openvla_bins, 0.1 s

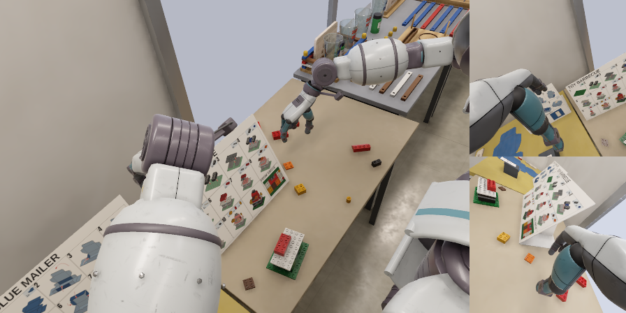R 230 -84 1307, 12 68 73, -92 34 -17, 50, tips 22 10 153, 21 105 154, 9 55 93. L -125 76 695, 12 66 74, 76 42 -50, 119, tips 22 14 152, 30 -130 154, 6 -130 154. Base. Camera 1052, -12 -66 -74

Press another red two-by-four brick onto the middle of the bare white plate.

120 121 149 129 134 134 106 128 128 128 128 128 128 128 128 128 128 128 128 128 128 128 255 128 128 128 128 128 128 128 128 128 128 128 128
